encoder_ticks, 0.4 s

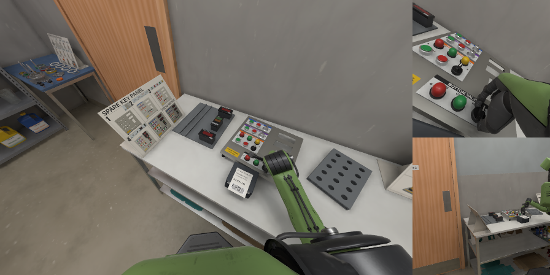R joints -4 29 129 -100 54, 411 -321 74, 0 0 -100, 71 -71 0, 9, tips 4 30 125, 24 63 126, 6 45 69, -10 41 61. Torso joints 768. Base. Camera 127 -8 660, 64 -7 -76, -10 -99 0
2000,2375,3514,910,2658,9,4,30,125,24,63,126,6,45,69,-10,41,61,768,0,0,2048

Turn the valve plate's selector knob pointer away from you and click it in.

2000,2376,3514,910,2658,16,4,25,124,25,68,125,6,45,70,-10,42,61,768,0,0,2048
